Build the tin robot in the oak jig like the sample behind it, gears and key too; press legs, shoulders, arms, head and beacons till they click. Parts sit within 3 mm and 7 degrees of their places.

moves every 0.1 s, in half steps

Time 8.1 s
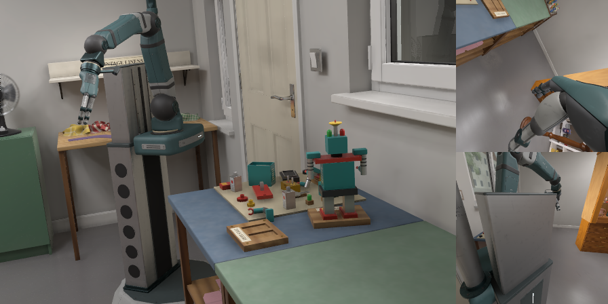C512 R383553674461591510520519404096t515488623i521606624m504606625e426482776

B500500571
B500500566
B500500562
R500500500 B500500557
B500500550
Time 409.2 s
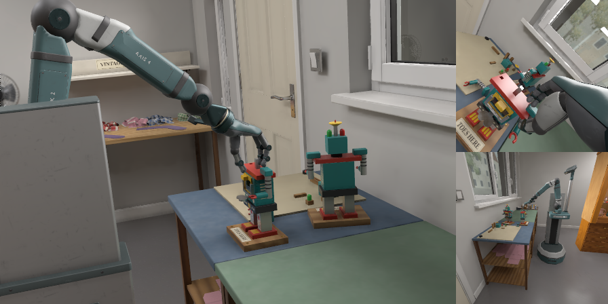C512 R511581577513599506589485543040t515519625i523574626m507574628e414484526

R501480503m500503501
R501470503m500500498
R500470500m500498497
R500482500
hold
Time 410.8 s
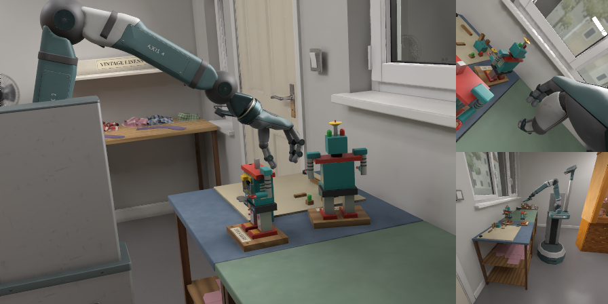C512 R530574552516599497594486531038t515520625i523573626m507574626e420485524

R560498420492510497500
R560498420492510497500
R557498420494510498500
R553498427494508498500
R541500443494506498500
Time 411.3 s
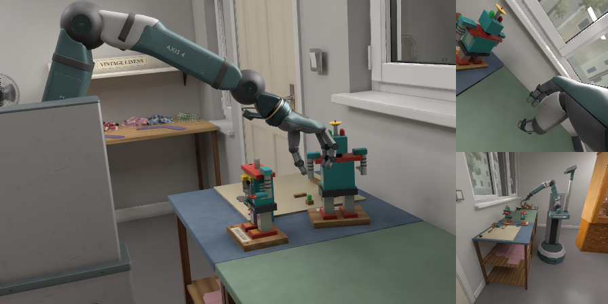C512 R546574532516598489596487523038t515520625i523573626m507574626e431488521

R528500459
R513498477498502499500
R504498491
R499500497
hold
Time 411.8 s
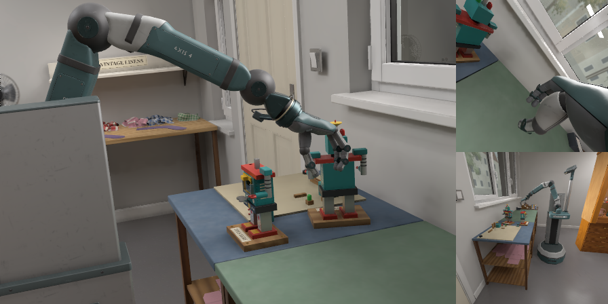C512 R550574526516598487597487521038t515520625i523573626m507574626e434489520

hold
hold
B502500500
B509500500
B519500499
B530500499
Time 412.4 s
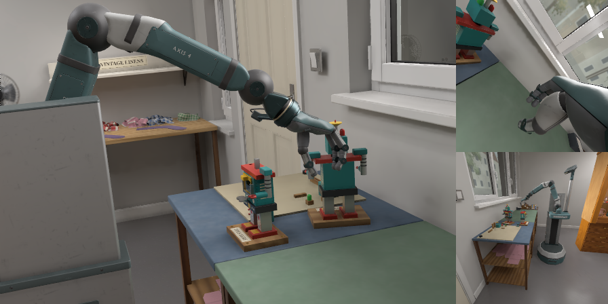C512 R549574530516598487597487521038t515520625i523573626m507574626e432489524

B540500499
B547500499
B554500498
B560500498
B564500498
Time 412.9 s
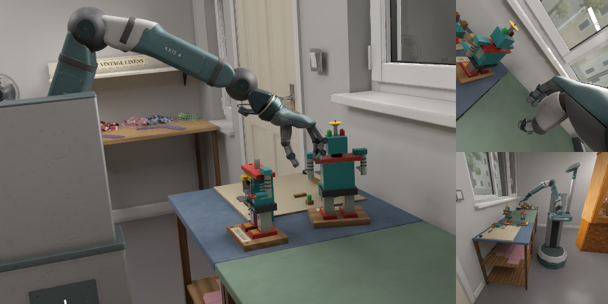C512 R541574555516598487597487521038t515520625i523573626m507574626e425489550

B566500498
B568500498
B568500498
B565500498
B561500498
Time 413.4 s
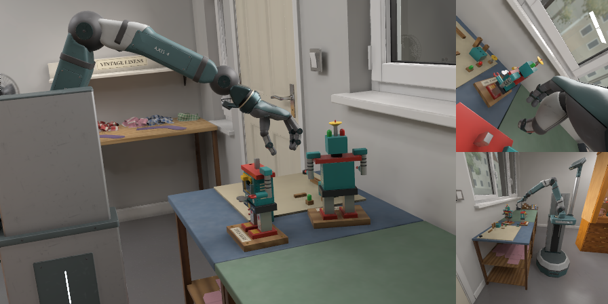C512 R531574589516598487597487520038t515520625i523573626m507574626e415489584

B556500498
B550500499
B542500499
B533500499
B524500499
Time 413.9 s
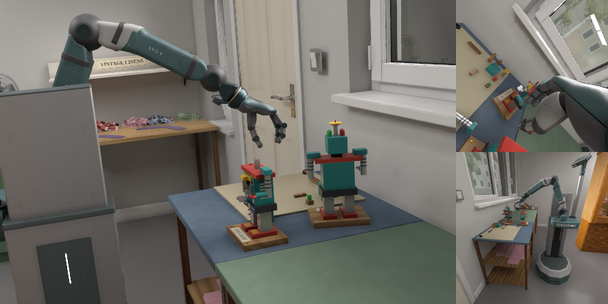C512 R524574613516598487597487520038t515520625i523573626m507574626e408489609

B514500500
hold
hold
hold
hold
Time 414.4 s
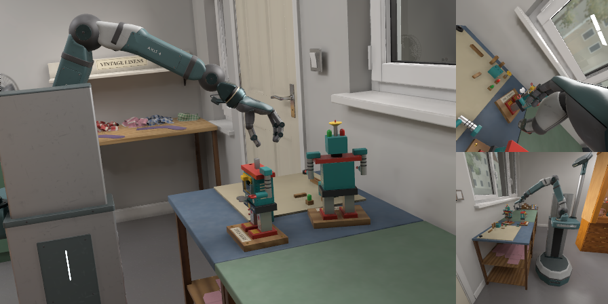C512 R523574616516598487597487520038t515520625i523573626m507574626e407489612

R499526502
R499556502
R498578503
R497586505
R497590505
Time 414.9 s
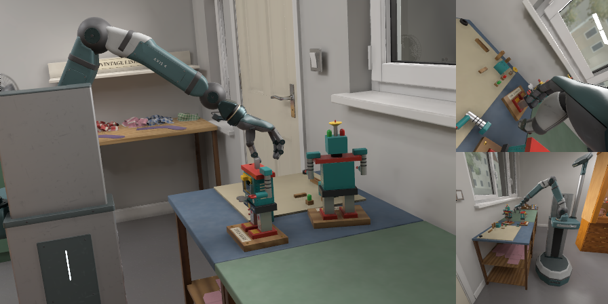C512 R523589617516598487597487520038t515520625i523573626m507574626e414492613

R498590503
R498588503
R498580503
R496562502500498500500
R496542502
